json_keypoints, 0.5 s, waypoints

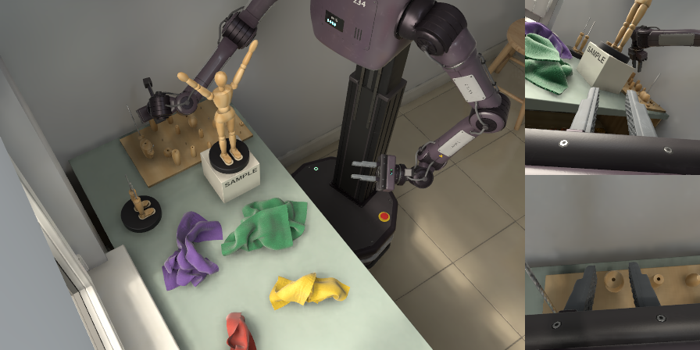R 474 -516 848, -17 -65 -74, -97 25 0, 36. L 193 150 841, 64 -76 12, -72 -54 43, 30. Base. Camera 1100 620 2207, -41 -40 -82, -68 73 -2
{"right": {"points": [493.8, -438.4, 937.4, 501.0, -523.3, 848.4, 446.5, -509.3, 848.4]}, "left": {"points": [116.0, 241.0, 827.4, 174.4, 136.1, 851.9, 210.6, 163.2, 830.6]}, "base": [0.0, 0.0, 0.000]}

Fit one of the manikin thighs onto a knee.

{"right": {"points": [493.1, -440.4, 887.8, 500.4, -524.8, 798.3, 445.9, -510.7, 798.3]}, "left": {"points": [116.0, 241.2, 827.4, 174.4, 136.3, 852.0, 210.6, 163.3, 830.6]}, "base": [0.0, 0.1, 0.000]}
